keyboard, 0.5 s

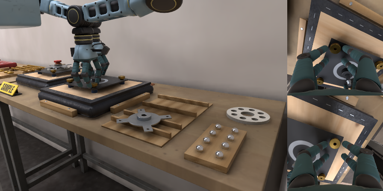R -201 168 717, 1 100 0, -30 0 -96, 34, tips 18 -25 131, 19 25 131, -19 24 131, -19 -24 131. L -214 169 896, 0 100 0, 96 0 -26, 33, tips 19 25 131, 19 -25 131, -19 -24 131, -19 24 131. Base. Camera 255, -1 30 95, 100 3 0

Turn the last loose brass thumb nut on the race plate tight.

R> d2 s12 q39 L> d8 f1 q25 x1
